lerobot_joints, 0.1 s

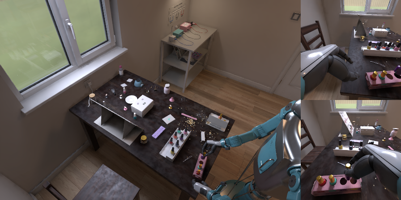R joints 17 8 -49 106 -15 -64 92, 453 35 878, 25 59 -77, 92 -39 -1, 5, tips 16 32 124, 16 59 125, 7 45 63. L joints 6 65 -32 114 36 -23 78, 440 255 892, 16 -65 -74, -97 -24 0, 21, tips 15 -21 124, 15 -73 126, 7 -43 74. Torso joints 356. Base. Camera 522 787 2058, 31 -64 -71, -90 -44 0
{"right_j1.pos": 16.7, "right_j2.pos": 8.4, "right_j3.pos": -49.1, "right_j4.pos": 106.3, "right_j5.pos": -15.4, "right_j6.pos": -64.1, "right_j7.pos": 92.3, "right_grip.pos": 5, "right_thumb_x.pos": 15.7, "right_thumb_y.pos": 32.5, "right_thumb_z.pos": 123.9, "right_index_x.pos": 15.7, "right_index_y.pos": 59.3, "right_index_z.pos": 125.3, "right_middle_x.pos": 6.6, "right_middle_y.pos": 45.4, "right_middle_z.pos": 62.5, "left_j1.pos": 5.9, "left_j2.pos": 65.0, "left_j3.pos": -31.9, "left_j4.pos": 114.1, "left_j5.pos": 35.8, "left_j6.pos": -22.7, "left_j7.pos": 77.6, "left_grip.pos": 22, "left_thumb_x.pos": 15.0, "left_thumb_y.pos": -21.3, "left_thumb_z.pos": 124.3, "left_index_x.pos": 15.2, "left_index_y.pos": -72.6, "left_index_z.pos": 125.7, "left_middle_x.pos": 6.6, "left_middle_y.pos": -43.0, "left_middle_z.pos": 73.9, "t1.pos": 355.6, "forward.pos": 0.0, "left.pos": 0.0, "turn_left.pos": 0.0}

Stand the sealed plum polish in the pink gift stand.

{"right_j1.pos": 16.6, "right_j2.pos": 5.7, "right_j3.pos": -50.6, "right_j4.pos": 101.2, "right_j5.pos": -17.9, "right_j6.pos": -61.0, "right_j7.pos": 93.6, "right_grip.pos": 0, "right_thumb_x.pos": 17.1, "right_thumb_y.pos": 43.8, "right_thumb_z.pos": 120.7, "right_index_x.pos": 17.5, "right_index_y.pos": 48.5, "right_index_z.pos": 121.3, "right_middle_x.pos": 6.5, "right_middle_y.pos": 45.4, "right_middle_z.pos": 62.4, "left_j1.pos": 5.9, "left_j2.pos": 64.9, "left_j3.pos": -31.9, "left_j4.pos": 114.1, "left_j5.pos": 35.8, "left_j6.pos": -22.6, "left_j7.pos": 77.6, "left_grip.pos": 23, "left_thumb_x.pos": 15.1, "left_thumb_y.pos": -21.2, "left_thumb_z.pos": 124.3, "left_index_x.pos": 15.2, "left_index_y.pos": -71.6, "left_index_z.pos": 125.7, "left_middle_x.pos": 6.6, "left_middle_y.pos": -42.8, "left_middle_z.pos": 73.4, "t1.pos": 355.7, "forward.pos": 0.0, "left.pos": 0.0, "turn_left.pos": 0.0}
